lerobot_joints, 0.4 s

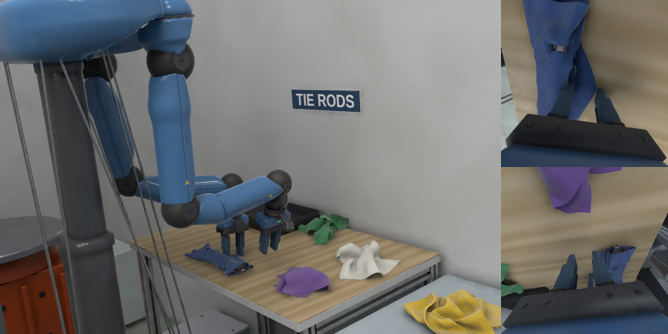R joints 0 -9 105 20 -95 -88, 377 -144 929, 1 33 -94, -100 2 0, 30. L joints -33 1 87 3 -93 -58, 356 17 876, -10 0 -99, 99 -2 -10, 42. Torso joints 845. Base. Camera -632 -1452 1544, 58 78 -22, 79 -61 -9
{"right_j1.pos": 0.5, "right_j2.pos": -9.4, "right_j3.pos": 105.1, "right_j4.pos": 19.5, "right_j5.pos": -95.1, "right_j6.pos": -87.7, "right_grip.pos": 32, "left_j1.pos": -33.4, "left_j2.pos": 0.9, "left_j3.pos": 87.1, "left_j4.pos": 3.4, "left_j5.pos": -92.6, "left_j6.pos": -57.5, "left_grip.pos": 44, "t1.pos": 845.0, "forward.pos": 0.0, "left.pos": 0.0, "turn_left.pos": 0.0}

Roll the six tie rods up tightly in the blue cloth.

{"right_j1.pos": -13.7, "right_j2.pos": -8.1, "right_j3.pos": 103.2, "right_j4.pos": 11.3, "right_j5.pos": -96.2, "right_j6.pos": -74.1, "right_grip.pos": 12, "left_j1.pos": -32.1, "left_j2.pos": -0.2, "left_j3.pos": 90.5, "left_j4.pos": 3.5, "left_j5.pos": -95.6, "left_j6.pos": -58.7, "left_grip.pos": 37, "t1.pos": 845.0, "forward.pos": 0.1, "left.pos": 0.0, "turn_left.pos": 0.0}
